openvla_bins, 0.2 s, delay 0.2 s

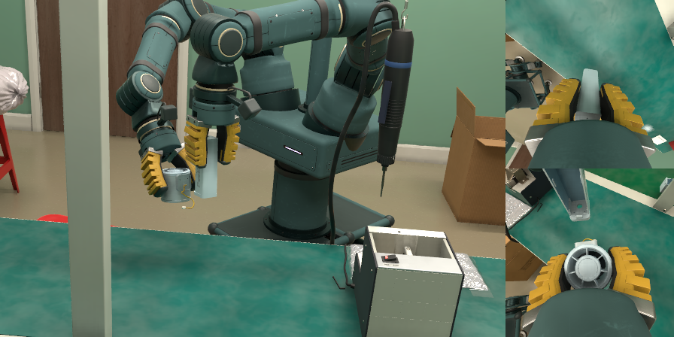R -135 30 1190, 39 87 -31, -77 13 -62, 52. L -70 -20 1104, -8 94 34, -83 13 -55, 26. Camera 615, 7 -92 -38

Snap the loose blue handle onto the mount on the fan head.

128 128 128 128 128 128 125 133 144 127 132 154 138 48
